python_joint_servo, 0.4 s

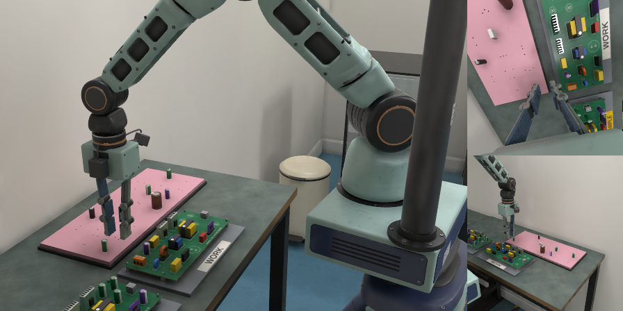R joints -41 39 -18 100 17 44 96, 483 235 64, 0 1 -100, -99 -14 0, 26. Torso joints 354. Base. Camera -236 931 630, 49 -78 -39, -85 -53 0
arm.servo_j([-0.715, 0.680, -0.319, 1.740, 0.298, 0.765, 1.673])
arm.gripper.move(0.026)
torso.move(0.354)
base.move(0.000, 0.000, 0.000)

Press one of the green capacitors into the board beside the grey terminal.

arm.servo_j([-0.686, 0.763, -0.310, 1.617, 0.308, 0.800, 1.668])
